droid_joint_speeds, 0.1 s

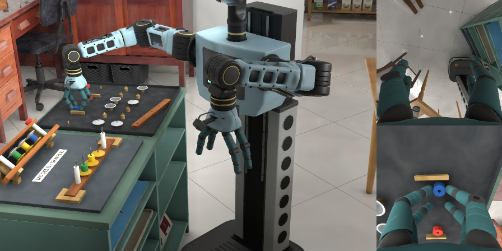R joints 97 103 -107 82 90 -80 34, 307 -643 25, 0 0 -100, 58 -82 0, 22, tips 19 -19 131, 19 19 131, -19 19 131, -19 -19 131. L joints 125 53 -111 68 -74 105 -77, 519 402 276, 0 0 -100, 0 -100 0, 112, tips 19 66 131, 19 -66 131, -19 -66 131, -19 66 131. Torso joints 604. Base. Camera 1387 1266 947, -59 -68 -43, -74 67 -2

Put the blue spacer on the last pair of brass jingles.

[0.00, 0.00, 0.00, 0.00, 0.00, 0.00, 0.00, 0.86, 0.000, 0.016, -0.015, 0.000, -0.032, -0.015, 0.000, -0.035, -0.020, 0.000, 0.026, -0.015, 0.00, 0.00, 0.00, 0.00, 0.00, 0.00, 0.00, 0.00, 0.000, 0.000, 0.000, 0.000, 0.000, 0.000, 0.000, 0.000, 0.000, 0.000, 0.000, 0.000, 0.000, 0.000, 0.000, 0.00]
